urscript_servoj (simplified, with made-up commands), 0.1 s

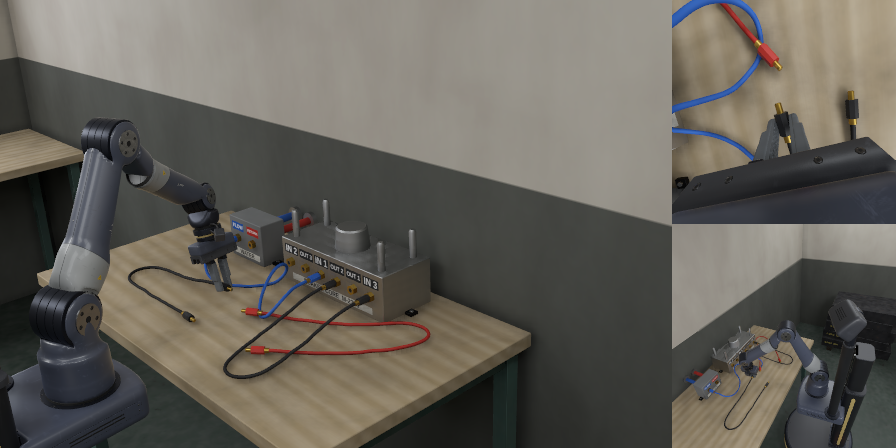R joints -15 38 86 -17 60 114, 507 59 58, 0 -26 -97, -100 1 -1, 17. Torso joints 448. Base. Camera -655 -1455 938, 67 64 -36, 67 -74 -6
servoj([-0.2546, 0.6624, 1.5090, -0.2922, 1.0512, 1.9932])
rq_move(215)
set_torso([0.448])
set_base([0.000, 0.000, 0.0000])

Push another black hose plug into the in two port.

servoj([-0.2448, 0.6082, 1.5004, -0.3038, 1.0356, 1.6843])
rq_move(255)
